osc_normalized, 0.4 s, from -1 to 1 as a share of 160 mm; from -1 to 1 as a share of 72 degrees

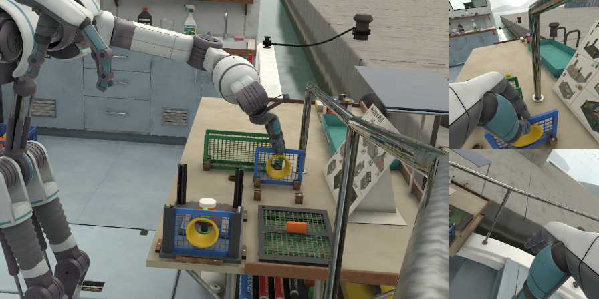R 502 -690 1416, 0 0 -100, 100 0 0, 119, tips 21 -14 152, 30 130 154, 6 130 155. L 768 223 1019, 39 8 -92, 21 -98 0, 1, tips 22 -48 152, 29 -69 153, 6 -69 154. Base. Camera 1020 -1632 1659, -22 92 -33, 97 25 6

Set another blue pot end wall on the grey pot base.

[0.000, 0.000, 0.000, 0.000, 0.000, 0.000, -1.00, 0.000, 0.000, 0.000, 0.000, 0.000, 0.000, 0.000, 0.000, 0.000, -0.173, -0.202, 0.269, -0.009, -0.002, -0.281, 1.00, 0.000, 0.000, 0.000, 0.000, 0.000, 0.000, 0.000, 0.000, 0.000, 0.000, 0.000, 0.000]
